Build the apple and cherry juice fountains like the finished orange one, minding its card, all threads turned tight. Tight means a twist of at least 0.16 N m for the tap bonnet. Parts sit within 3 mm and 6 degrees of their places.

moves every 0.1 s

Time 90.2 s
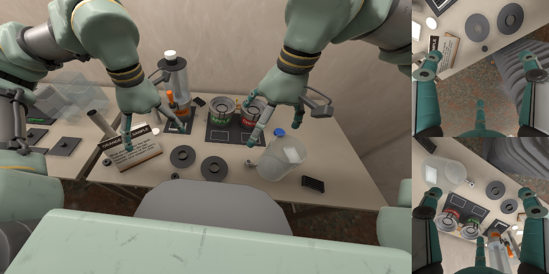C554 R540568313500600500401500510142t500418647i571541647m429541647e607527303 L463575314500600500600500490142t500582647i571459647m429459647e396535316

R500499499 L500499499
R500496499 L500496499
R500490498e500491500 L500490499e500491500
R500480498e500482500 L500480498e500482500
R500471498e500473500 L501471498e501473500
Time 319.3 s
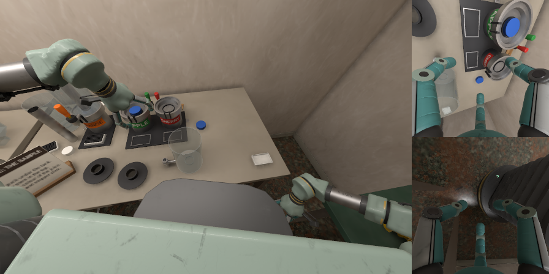C554 R592690268489592464401492509055t500464647i531518646m469518646e635590249 L433591348503593537433474569100t500558647i550471647m450471647e371537290

R501564491510521495500
R502563491511521495500
R505562490511521494500
R508560489512521494500
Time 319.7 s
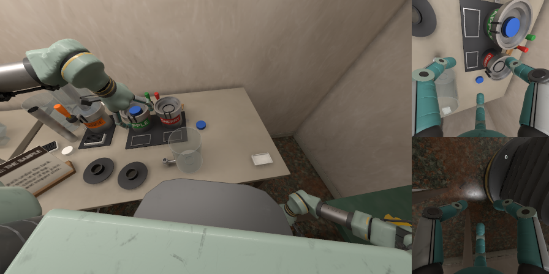C554 R593713265488597478406495533055t500464647i531518646m469518646e629602242 L433591348503593537433474569100t500558647i550471647m450471647e371537290

R513558487512520493500e479530479
R519555485511520493500
R525549483511519492500
R530543482510518491500
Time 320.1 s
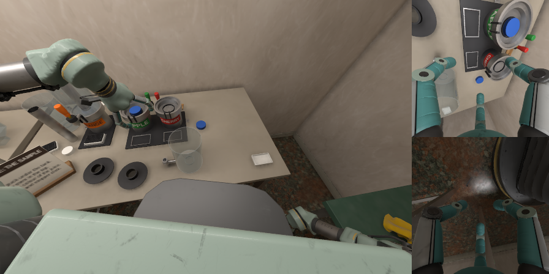C554 R600731261492599493416497554055t500464647i531518646m469518646e622612235 L433591348503593537433474569100t500558647i550471647m450471647e371537291

R531534482508515491500
R529525484506512492500
R519514489
R510506494
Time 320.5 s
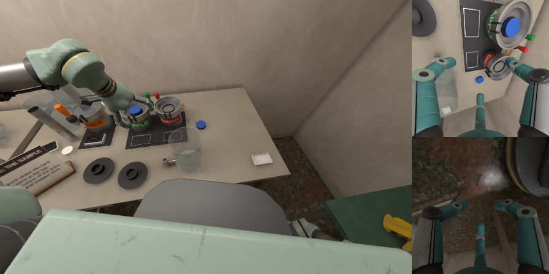C554 R608740257500600500423500564055t500464647i531518646m469518646e616617229 L433591348503593537433474569100t500558647i550471647m450471647e371537291

R503501498501501499500
hold
hold
hold
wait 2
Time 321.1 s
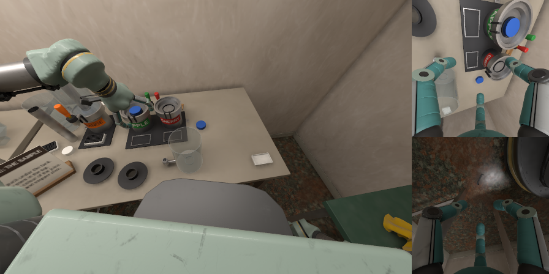C554 R609740256500600500424500565055t500464647i531518646m469518646e616617228 L433591348503593537433474569100t500558647i550471647m450471647e371537291

hold
R499499501 L499499499
hold
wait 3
R500500499
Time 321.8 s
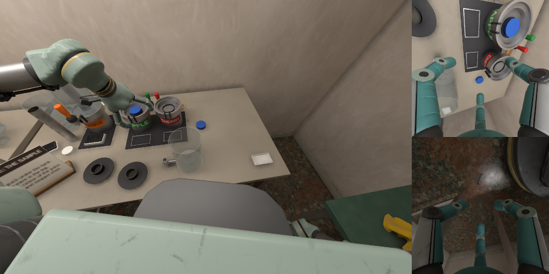C554 R609740257500600500424500565055t500464647i531518646m469518646e616617228 L433591348503593537433474569100t500558647i550471647m450471647e371537291

R500501499 L500498499
R500503499e500503503 Le501501500
R500504500e501505503
R500506500e502507502 Le501504500
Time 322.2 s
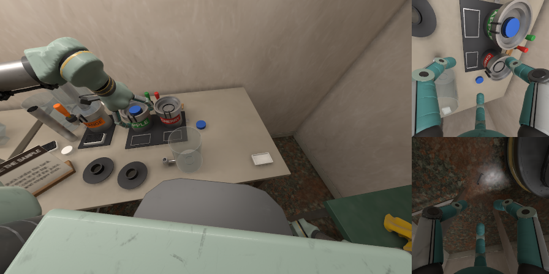C554 R609741257500600500424500565055t500464647i531518646m469518646e616617229 L433590348503593537433474569100t500558647i550471647m450471647e371536290

R500507499e501509500 Le501505500
R500509499e500510500 Le501506500
R500510499e500512500 Le501506500
R500512499e500513501 Le501507500
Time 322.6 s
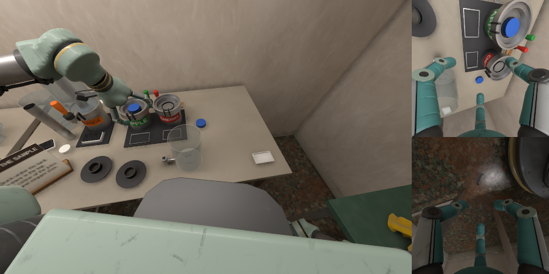C554 R609740257500600500424500565055t500464647i531518646m469518646e616617229 L433586348503593537433474570100t500558647i550471647m450471647e371535290

R500514499e500515501 Le502508500
R500515499e500516501 Le502509500
R500516499e500518501 Le502510500
R500517500e501519501 Le502511500
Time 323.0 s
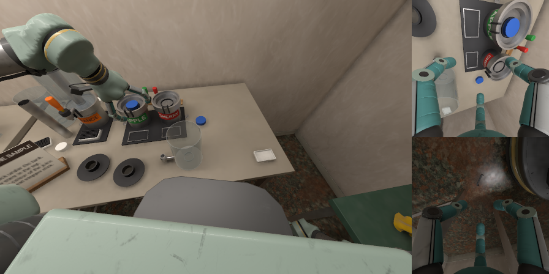C554 R609741257500600500424500565055t500464647i531518646m469518646e616617229 L433581348503593537433474569100t500558647i550471647m450471647e371532290

R500519500e501521501 Le502512500
R500520500e501522500 L500498499e503512500
R500521499e500523500 Le503512500
R500522499e500524500 Le503512500
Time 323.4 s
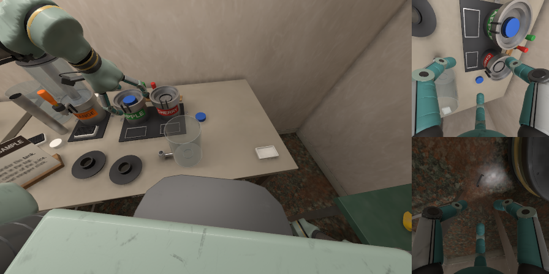C554 R609740257500600500424500565055t500464647i531518646m469518646e616616229 L433573348503593537433474569100t500558647i550471647m450471647e372528290

R500523499e500525501 Le504513500
R500525500e500526501 L500498499e504514501
R500525500e500527501 Le504514501
R500526500e499527501 Le504514500
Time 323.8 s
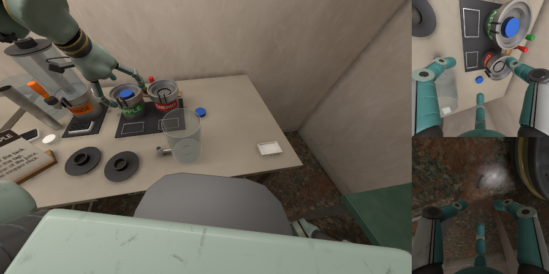C554 R609740257500600500424500565055t500464647i531518646m469518646e616617229 L433565348503593537433474570100t500558647i550471647m450471647e373525290

R499526499e499527501 Le505513500
R500527499e498528501 Le505513500
R500527499e498528502 Le505513500
R500528500e497529502 Le505513500
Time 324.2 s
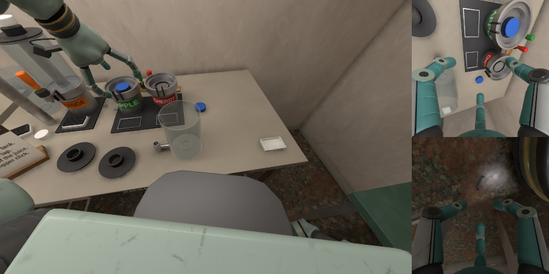C554 R609741257500600500424500565055t500464647i531518646m469518646e616617229 L433555348503593537433474569100t500558647i550471647m450471647e374520290

R499528500e497529502 Le506513500
R499528500e497529502 Le506513500
R500527500e498528502 Le506512500
R500525500e499526501 Le506512499
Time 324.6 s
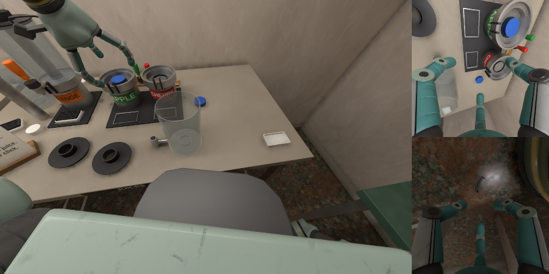C554 R609742257500600500424500565055t500464647i531518646m469518646e615618230 L433546348503593537433474570100t500558647i550471647m450471647e376515290

R500524500e500525500 Le507511499
R500524500e501525500 Le507511499
R500525499e501526500 Le507512499
R500526499e500527501 Le508512499
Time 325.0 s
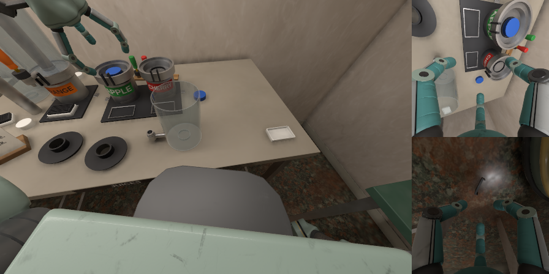C554 R609742257500600500424500565055t500464647i531518646m469518646e615617230 L433537348503593537433474570100t500558647i550471647m450471647e378510289

R500526500e499527501 Le508512499
R500526500e499527501 Le508511499
R500525500e500527501 Le509511498
R500525500e500527500 Le509511498
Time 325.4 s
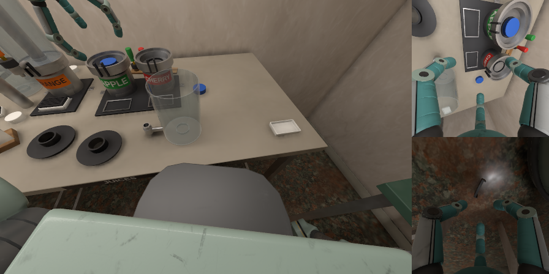C554 R609742257500600500424500565055t500464647i531518646m469518646e615617230 L433528348503593537433474570100t500558647i550471647m450471647e381505289

R500525500e500527500 Le509511498
R500525500e500527501 Le510511498
R499525499e500526501 Le510511498
R500524499e501526500 Le511510497
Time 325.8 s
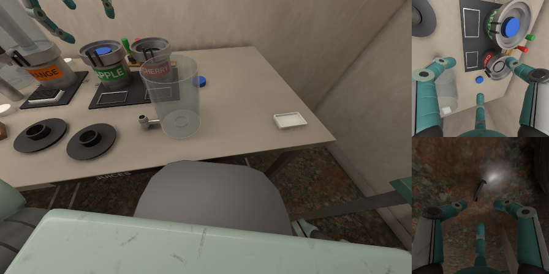C554 R609742257500600500424500565055t500464647i531518646m469518646e615617230 L433519348503593537433474570100t500558647i550471647m450471647e384499288

R500523500e502525499 L500499499e511510497
R500522500e503524499 Le512510497
R500521500e504523499 Le512510497
R500519499e503521499 Le512509497
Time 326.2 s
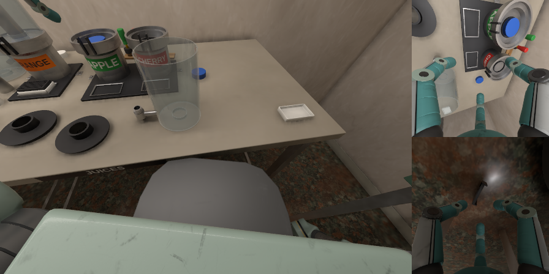C554 R609741257500600500424500565055t500464647i531518646m469518646e616618230 L433511348503593537433474570100t500558647i550471647m450471647e388495286

R500518499e502520499 Le511508497
R500516499e501518500 Le509507497
R500515500e500516501 Le508506498
R500513500e499515501 L499500499e507506498
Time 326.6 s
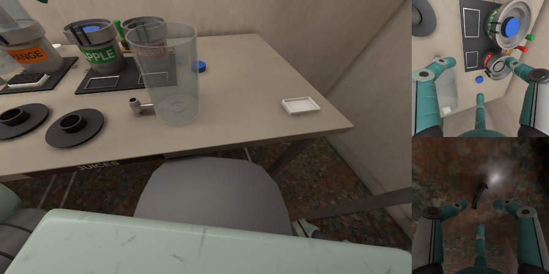C554 R609740257500600500424500565055t500464647i531518646m469518646e616617229 L433504348503593537433474570100t500558647i550471647m450471647e392490285

R500512500e499513501 Le507505499
R500511500e499512500 Le506505499
R500509499e500510501
R500507500e500509501
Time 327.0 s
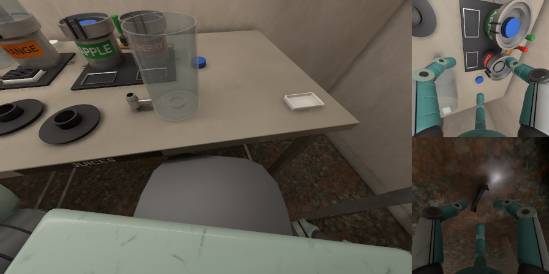C554 R609740257500600500424500565055t500464647i531518646m469518646e616617229 L433500348503593537433474570100t500558647i550471647m450471647e394487285

R500505500e500507501
R500504500e499505500 L500500499
hold
hold
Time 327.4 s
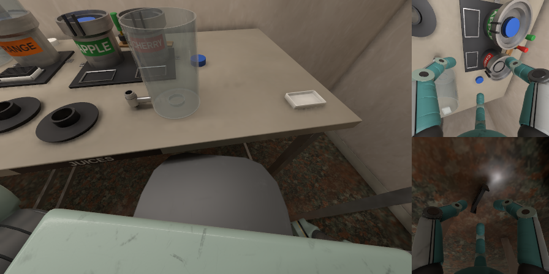C554 R609740257500600500424500565055t500464647i531518646m469518646e616617229 L433499348503593537433474569100t500558647i550471647m450471647e395487284

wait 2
R500504500e500505501 L499503499e500505501
R500511500e500512501 L499510499e501512501
R500518500e500519501 L499517499e501519501
R499519500e500521500 L500520499e501521500
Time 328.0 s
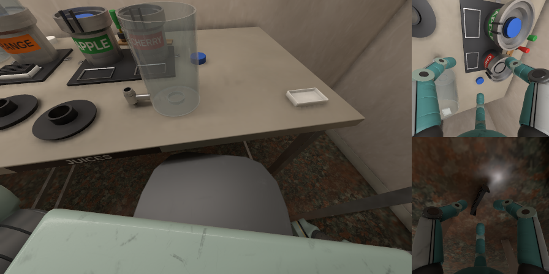C554 R609741257500600500424500565055t500464647i531518646m469518646e616618230 L433499349503593537433474570100t500558647i550471647m450471647e395487284

R500514500e501516500 L500515499e501516500
R500507500
hold
hold
